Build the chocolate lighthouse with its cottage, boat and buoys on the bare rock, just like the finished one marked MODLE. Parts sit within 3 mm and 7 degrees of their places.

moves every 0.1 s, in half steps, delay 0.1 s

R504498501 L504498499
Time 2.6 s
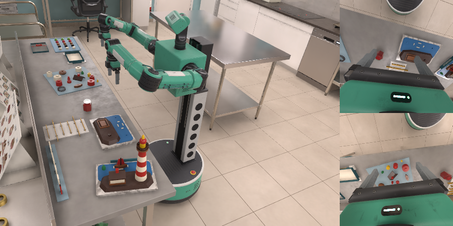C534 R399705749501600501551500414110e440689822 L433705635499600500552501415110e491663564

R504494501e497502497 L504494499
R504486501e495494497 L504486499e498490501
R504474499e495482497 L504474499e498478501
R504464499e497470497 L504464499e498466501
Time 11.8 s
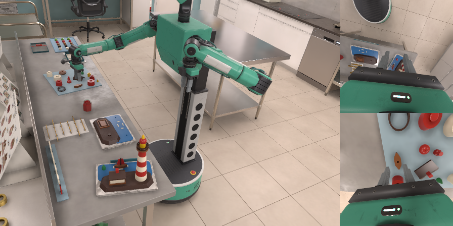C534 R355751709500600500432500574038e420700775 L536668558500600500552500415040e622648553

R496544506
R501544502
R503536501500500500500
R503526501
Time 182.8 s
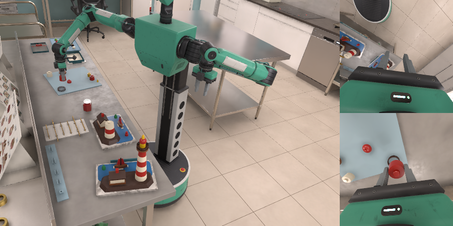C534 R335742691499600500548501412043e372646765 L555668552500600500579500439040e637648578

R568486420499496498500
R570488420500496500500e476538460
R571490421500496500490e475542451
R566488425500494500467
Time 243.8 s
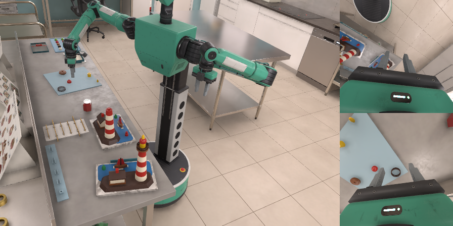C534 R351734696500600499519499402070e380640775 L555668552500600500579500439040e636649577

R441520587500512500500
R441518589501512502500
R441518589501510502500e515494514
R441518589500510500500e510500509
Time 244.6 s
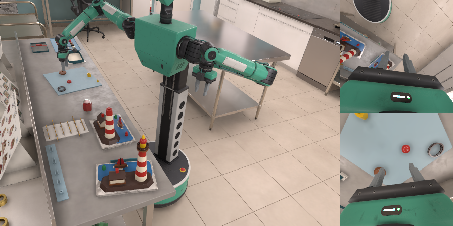C534 R325743736500600500502500400070e386635780 L555668552500600500579500439040e637649577

R449520580502510499500
R458520569503508501500
R476522542501504502500
R492524515
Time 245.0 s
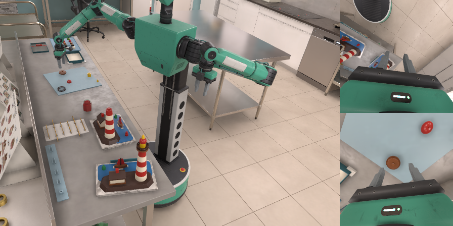C534 R313748753501600500495500400070e383638778 L555668552500600500579500439040e637649577

R501514502
hold
hold
hold
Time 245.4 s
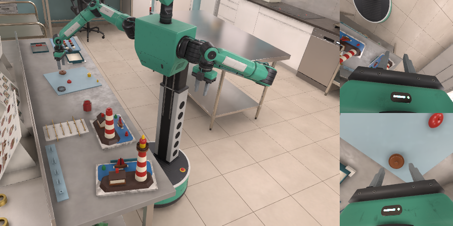C534 R312751755500600500495500400070e381639776 L555668552500600500579500439040e636649577

hold
hold
R504498499
R506498498
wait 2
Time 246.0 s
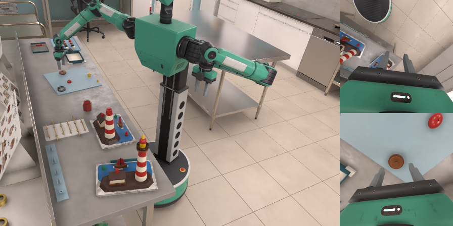C534 R312751755500600500495500400070e381639776 L555668552500600500579500439040e637649577

hold
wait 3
R503518501
R503538501
R502548499
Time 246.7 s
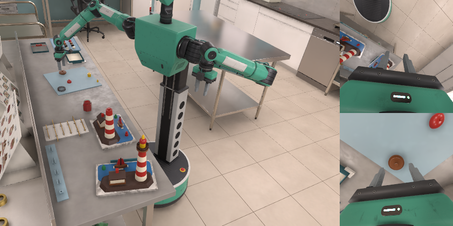C534 R312754755500600500495500400070e381640776 L555668552500600500579500439040e636649577

R503546501
R503538501
R503526501
hold
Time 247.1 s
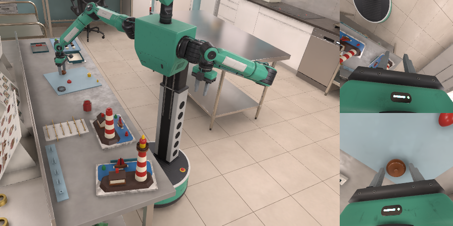C534 R312764755500600500495500400070e376644771 L554668552500600500579500439040e636649577

R503502501
R503498501
R503498501500500500460
R503498501500502500460
R503498501500500500460
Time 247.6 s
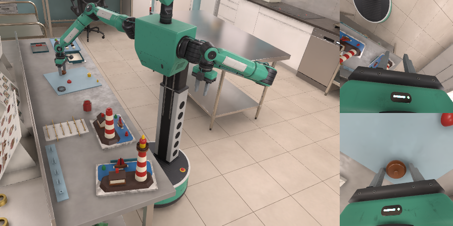C534 R312765755500600500495500400069e376645771 L555668552500600500579500439040e637649577

R502498499500500500490
R503498501500500500490
R503498501500500500490
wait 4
R502476499
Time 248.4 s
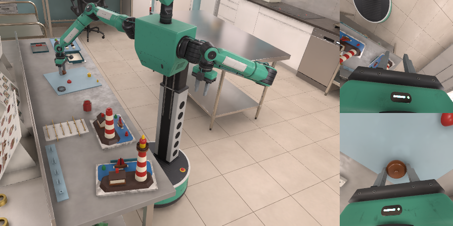C534 R312765755500600500494500400054e376645771 L555668552500600500579500439040e636649577

R506458494
R519456475498498501500
R535466452498494501500e523484524
R547470433500490500500
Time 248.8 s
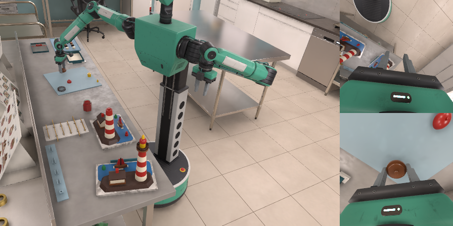C534 R314759753500600500495500400054e379641774 L555668552500600500579500439040e636649577

R555472420500490500500
R560472414500490500500
R561470412500490500500
R563470411500490500500
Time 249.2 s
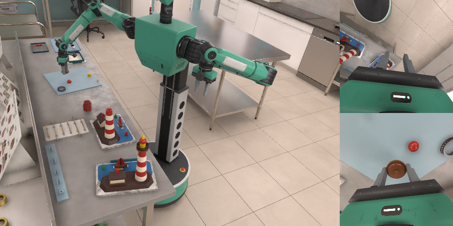C534 R325753736500600500502500400054e382639777 L555668552500600500579500439040e637648577

R562470414500490500500
R562472414497488499500
R562472414497488499500
R562472414500490500500
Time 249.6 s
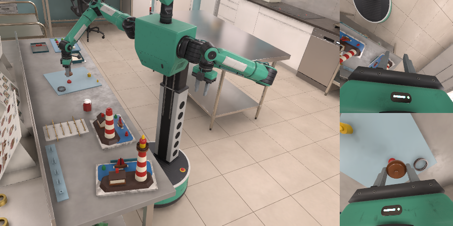C534 R338747716500600500510500401054e382638777 L555668552500600500579500439040e637648578

R562472414500490500500
R562472414500488500500
R561472412499488498500
R559472413499490498500
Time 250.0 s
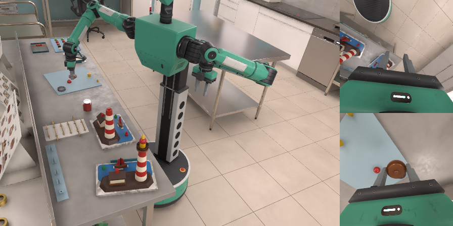C534 R351741697499600500519500402054e377641772 L555668552500600500579500439040e637648578

R560472414500490500500
R562472414498490501500
R562470414498490501500
R562470414500488500500
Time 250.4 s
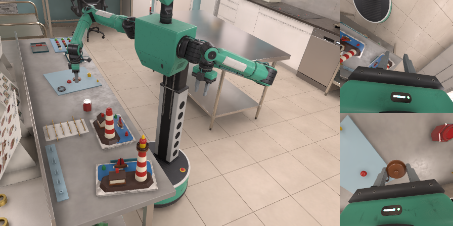C534 R364735677500600500526500404054e370649763 L555668552500600500579500439040e637648578

R562472414500488500500e458538419
R561472412500490500500e457530411
R561472412499490498500
R562472414499488498500
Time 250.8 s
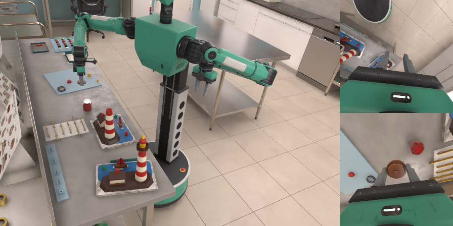C534 R377729657499600500534500406054e361657746 L555668552500600500579500439040e637648578

R560472414500488500500
R561472416500490500500
R561472416498490501500
R560472414498490501500
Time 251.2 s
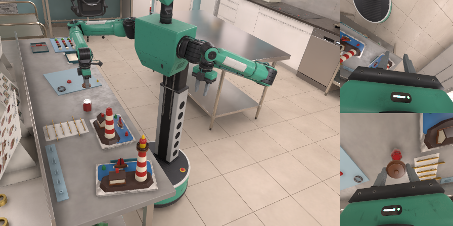C534 R390724638500600501542501409054e355664722 L555668552500600500579500439040e637648578

R562472414499490498500e499508378
R562472414499488498500
R560472414498488501500
R560472414498490501500
